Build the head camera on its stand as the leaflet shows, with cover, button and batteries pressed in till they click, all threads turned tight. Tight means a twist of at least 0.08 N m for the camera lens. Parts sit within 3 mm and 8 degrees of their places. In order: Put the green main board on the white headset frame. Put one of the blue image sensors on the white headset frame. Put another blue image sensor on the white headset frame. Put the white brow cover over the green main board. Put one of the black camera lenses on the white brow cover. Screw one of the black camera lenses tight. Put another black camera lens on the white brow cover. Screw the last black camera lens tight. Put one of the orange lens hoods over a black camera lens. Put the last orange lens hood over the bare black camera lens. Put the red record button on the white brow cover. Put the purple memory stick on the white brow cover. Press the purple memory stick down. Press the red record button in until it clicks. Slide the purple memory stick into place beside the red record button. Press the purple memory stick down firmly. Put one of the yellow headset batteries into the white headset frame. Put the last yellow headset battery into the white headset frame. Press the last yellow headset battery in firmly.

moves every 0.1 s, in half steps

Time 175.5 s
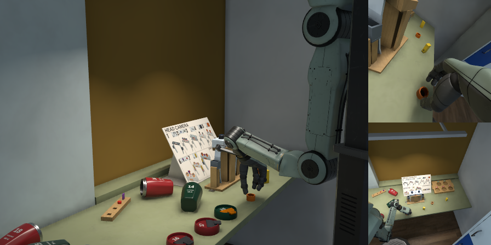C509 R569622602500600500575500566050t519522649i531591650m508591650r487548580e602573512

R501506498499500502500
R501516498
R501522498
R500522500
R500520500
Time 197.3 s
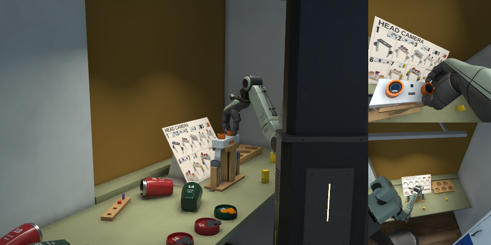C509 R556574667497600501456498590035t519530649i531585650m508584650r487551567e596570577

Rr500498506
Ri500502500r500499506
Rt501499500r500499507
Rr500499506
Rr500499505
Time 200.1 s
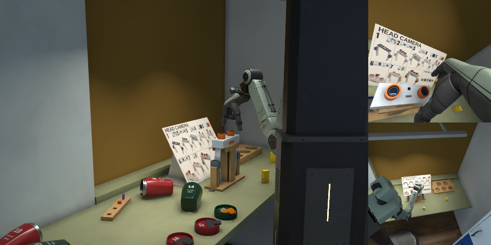C509 R556567667497600501455498589080t519488648i519623649m507553589r487548580e595569582

R474502445500488500500t500511501i500491501
R463514423500484500500t500511500i500490500
R456524411500480500500t500510500i500491500
R456526407500478500500t500510500i500490500
R455528408499478502500t500509498i500490496
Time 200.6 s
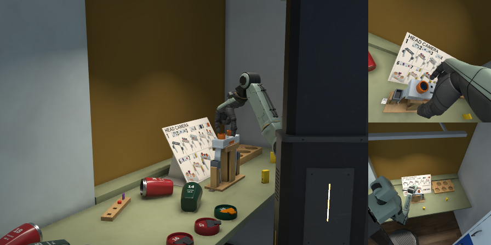C509 R546571646498600501442498581055t519506649i520606650m507553589r487548580e597572567

R454530410498478501500t500510492i500490490
R454530410498476501500t501511485i501491486
R451532414499474502500t502510483i502491485
R449534415499474502500i502491491
R444536418498476501500t501506495i502491496
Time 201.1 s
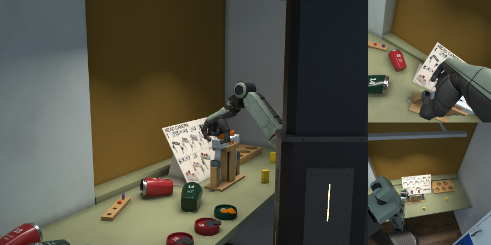C509 R533580622497600501425498566029t522522630i522588631m507553589r487548580e605574552

R439538421498474501500t500508498i501491499
R435538428499474502500t501509500i501494500
R429540434499474504500i500496500
R423542441499472504500t500501500i500498500
R416540450499472502500t500500499
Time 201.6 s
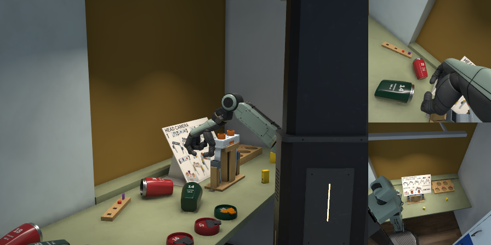C509 R514590602497600500411497546015t522532629i523579631m507552589r487548580e608573550

R410540456499474502500t500502500
R408540464499474504500t500500499i500498499
R404538471499474504500t500501500i500499500
R403536477499474504500i500499500
R402536481499474504500t500503499i500497499m500500499r500500498
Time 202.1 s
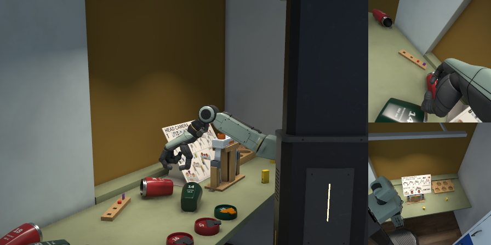C509 R489601593497600499403497522013t522533629i523578631m507552589r487548580e595573557

R400536485501476504500t500501500i500501500m500500501r499500500
R397534488501476504500i500501500r500500501
R399534490501476502500r500500501
R399532490501476502500
R401532491499478504500
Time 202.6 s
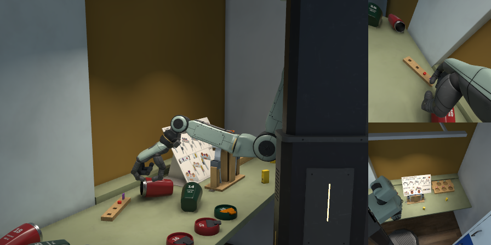C509 R462611589496600499400496499012t522534629i523579630m507552590r486548580e574568564

R405530492499480504500
R412530494501482504500
R420528496501486504500
R432530498501488502500
R452532499501490502500
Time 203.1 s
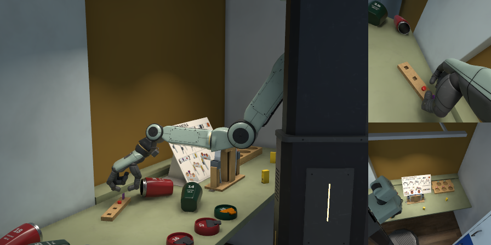C509 R439620587495600499402495483012t522534629i523579630m507552590r486548580e552558570

R475528501
R491514502
R498502501499500502500
hold
hold
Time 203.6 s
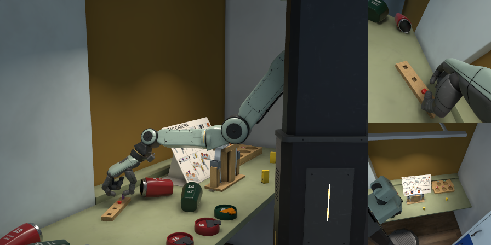C509 R436624586494600499402494480012t522534629i523579630m507552590r486548580e548555571

hold
hold
R499500502
hold
hold
R499506498
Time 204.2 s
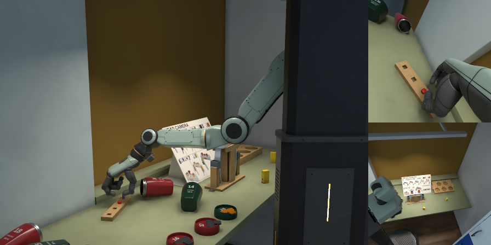C509 R436624587494600499402494480012t522534629i523579630m507552590r486548580e548555572

R497514497
R497520497
R500522500
R502522501
R500516500
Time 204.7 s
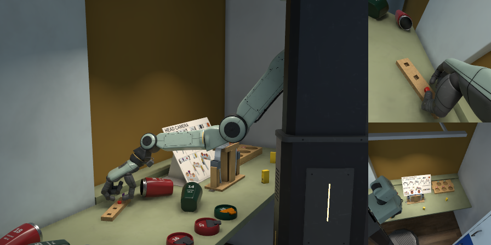C509 R435629586494600499402494480012t522534629i523579630m507552590r486548580e547554572

R501512498
R500510500
R500504500
hold
Rt500502500i500498500
Rt500505500i500495500
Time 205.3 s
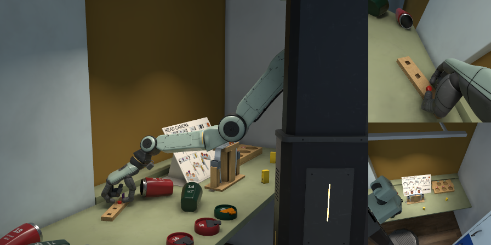C509 R435631586494600499402494480012t522535629i523578630m507552590r486548580e546553572

hold
Ri501495500
Ri501495500
Rt500496500i501495500
Ri500495500
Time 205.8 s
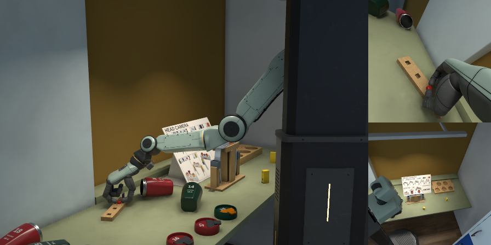C509 R435631586494600499402494480004t522538629i525571631m507552590r486548580e546553572

Ri500495500
Rt500500499i500499500
Rt500503499i500499498m500500498r500500498
Rt500504499i500498498m500499496r500500496
Rt500504499
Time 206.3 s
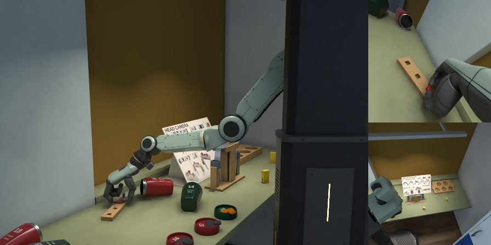C509 R435631586494600499402494480003t522537628i525567630m508552588r486548578e546553572

Ri500497499m500500496r500500496
Rt500503499m501500496r500500497
Ri500496499m501500496r500500497
Rm500500496r500501497
R500496500t501503499i501496498m500500497r500501497
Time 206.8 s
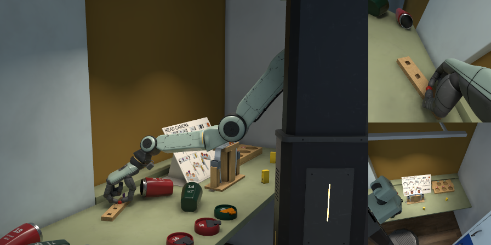C509 R435631586494600499402494480002t522538628i525567631m508552581r486549572e546553572

R500492500i501496498m500501497
R500486500r500501498
R500482500
R502480501
R502478501
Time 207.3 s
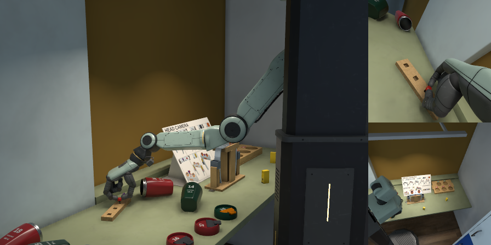C509 R435627586494600499402494480003t523538628i525567630m508553578r486550569e547554572

R500478500
R500480500
R500486500
hold
hold
